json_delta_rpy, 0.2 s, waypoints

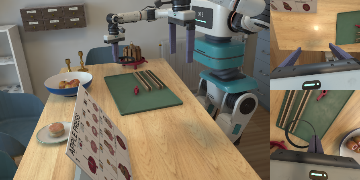R 519 -396 158, 1 0 -100, 94 33 1, 2. L 420 320 356, 0 0 -100, 0 -100 0, 128. Base. Camera 863 1198 640, -25 -88 -40, -95 30 -6

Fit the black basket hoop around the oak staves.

{"right": {"position": {"x": -25.3, "y": -54.5, "z": 23.0}, "rotation": {"roll": -0.2, "pitch": 0.5, "yaw": -1.0}, "grip": 0.00}, "left": {"position": {"x": -0.3, "y": -0.1, "z": 0.0}}, "base": {"forward": -0.1, "left": 0.0, "turn_left": 0.0}}
